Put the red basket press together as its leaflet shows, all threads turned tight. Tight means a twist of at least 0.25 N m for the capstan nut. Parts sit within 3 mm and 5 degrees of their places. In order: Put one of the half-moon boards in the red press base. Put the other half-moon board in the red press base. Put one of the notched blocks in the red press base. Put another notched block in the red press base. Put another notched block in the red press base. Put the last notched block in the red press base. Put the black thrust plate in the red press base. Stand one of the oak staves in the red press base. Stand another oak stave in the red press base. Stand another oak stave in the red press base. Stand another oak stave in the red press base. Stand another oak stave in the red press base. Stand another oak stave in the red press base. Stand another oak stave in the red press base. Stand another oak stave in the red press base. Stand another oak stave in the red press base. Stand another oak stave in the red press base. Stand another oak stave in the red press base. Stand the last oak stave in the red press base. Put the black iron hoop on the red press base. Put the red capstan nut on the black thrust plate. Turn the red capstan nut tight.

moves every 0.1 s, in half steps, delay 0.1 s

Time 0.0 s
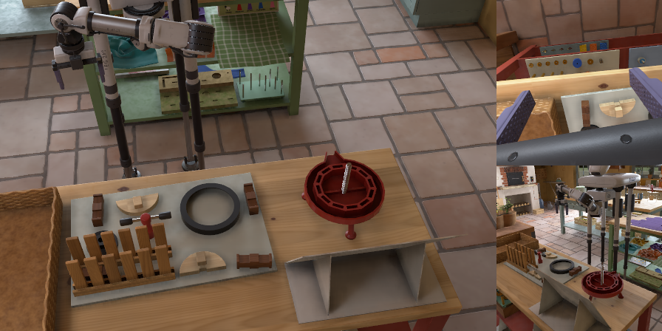C548 R377781589499600500596501527110e466738588

hold
R500496500
R500484500e500484500
R500474500e500472500
R500474500e500472500
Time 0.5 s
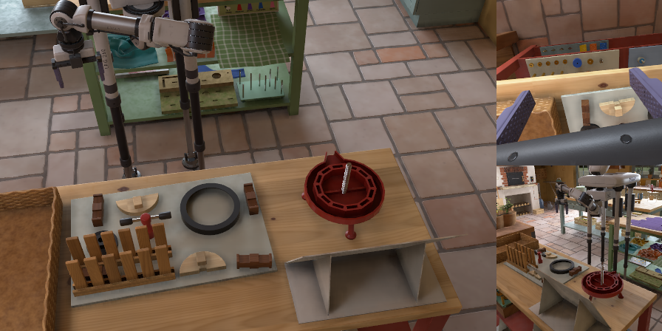C548 R377778589499600500596501527110e466734588

Re500486500
hold
R500500500
hold
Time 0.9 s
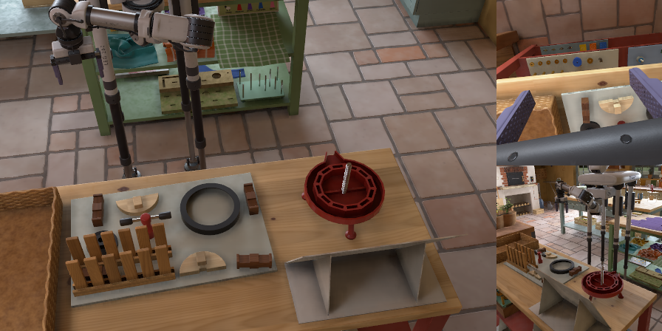C548 R377776589499600500596500527110e466733588

hold
hold
B506504498
B516511494
B528519490
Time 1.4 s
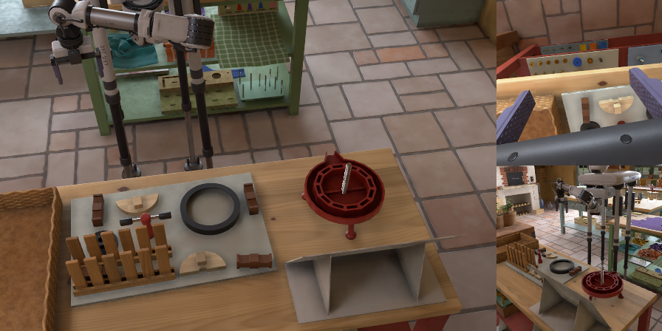C548 R377776588500600500596500527110e468733585

B538525487
B547530484
B552534482
B554535481
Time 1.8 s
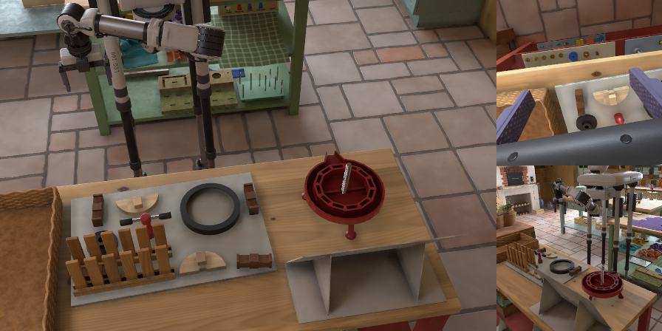C548 R387776576500600500597500523110e479733568

B553535481
B549532482
B543528485
B535522488
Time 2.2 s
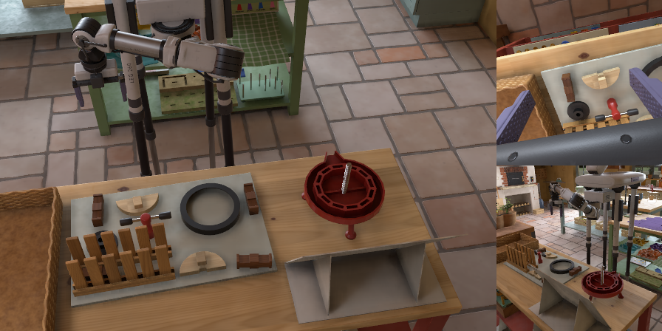C548 R400776559499600500598501518110e490733548

B524516491
B512508495
hold
hold
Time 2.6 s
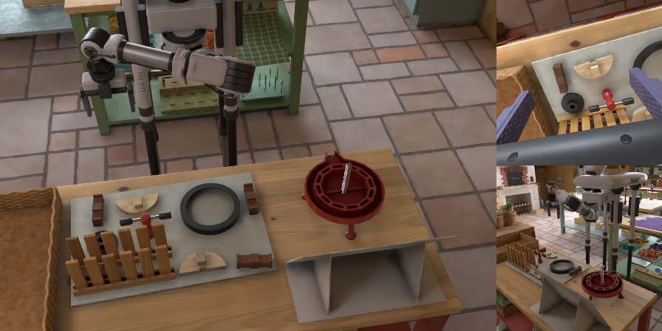C548 R405776552499600500599501516110e494733541

hold
hold
hold
hold
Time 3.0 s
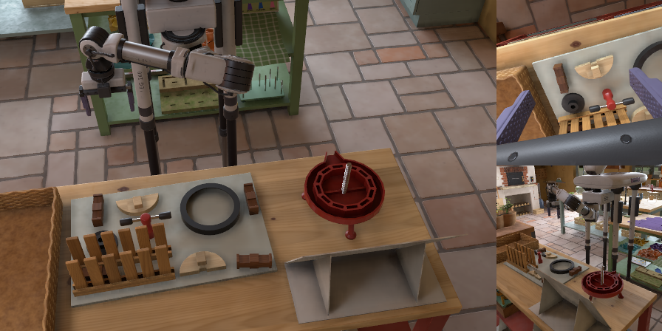C548 R405776553499600500599501516110e494733542

R500502497500498500500
R506510488500490500500
R511520477497478500500e511520495
R513532473496460498500e509526491
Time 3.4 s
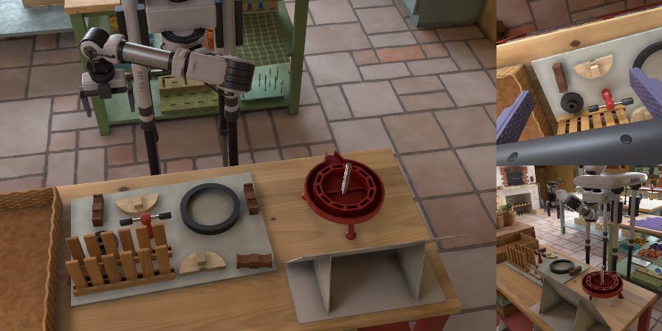C548 R405777551500600500598500521110e495734541

R512538472493446498460e509512499
R511540475493438498460e505514496
R512538479495436496460e503510498
R510540480494436495500e501498502
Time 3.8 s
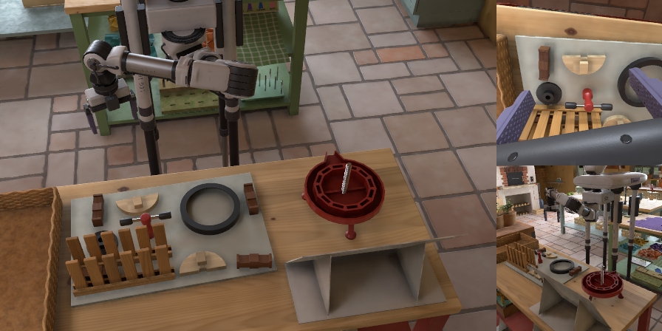C548 R408785546502600496582500557110e496738540

R512538479494436495500e496508495
R510538480495436494460e497510492
R511538482498436494474e494498499
R511538482497436492500e494504495
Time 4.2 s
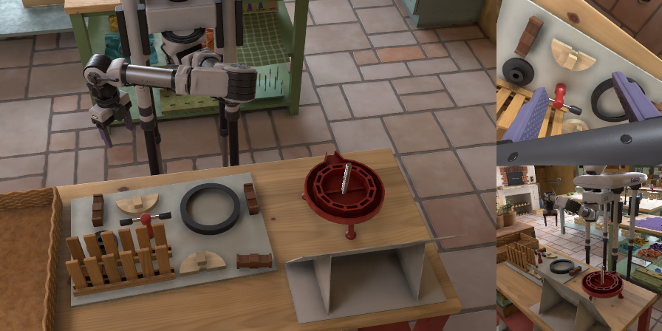C548 R410794542509600496547499588060e496738540

R511538482497436492500e495520486
R510540483498436494500e495516489
R510538483500436493500
R510538483500436493500
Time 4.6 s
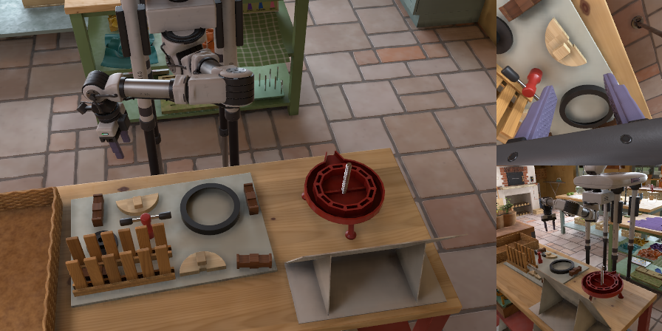C548 R412802538515599501502499600056e494740538

R508538484500436493500e499518491
R509538486501436494500e502540486
R509538486502438493500e505534489
R508538484504438495500
